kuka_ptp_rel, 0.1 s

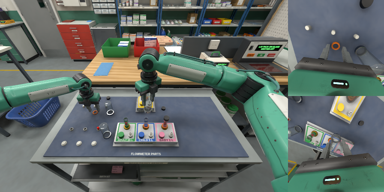R joints 90 21 -80 100 92 -99 44, 543 -18 181, -1 0 -100, 58 -81 -1, 39. L joints 90 51 -102 96 -92 78 -135, 613 310 38, 1 0 -100, 0 -100 0, 42. Torso joints 569. Base. Head 0 41. Camera 140 1 568, 75 0 -66, 0 -100 0

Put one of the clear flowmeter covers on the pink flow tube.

R: PTP_REL {A1 0.49, A2 2.20, A3 0.59, A4 2.33, A5 1.26, A6 -0.59, A7 -3.28}
R: GRIP(33.0)
L: PTP_REL {A1 -0.15, A2 -0.03, A3 -0.06, A4 -0.07, A5 -0.09, A6 -0.16, A7 -0.01}
SET_torso({t1 1.7})
